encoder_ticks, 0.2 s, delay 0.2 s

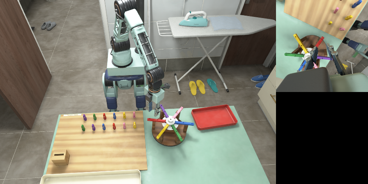R joints -15 25 10 110 -6 45 79, 448 181 179, 2 0 -100, -76 -64 -1, 38. Torso joints 451. Base. Camera 1163 82 1131, -67 1 -74, 4 100 -2
1873,2327,2162,3305,1974,2556,2946,38,451,0,0,2048

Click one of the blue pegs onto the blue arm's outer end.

2056,2283,2256,3417,1929,2502,2391,38,451,0,0,2048
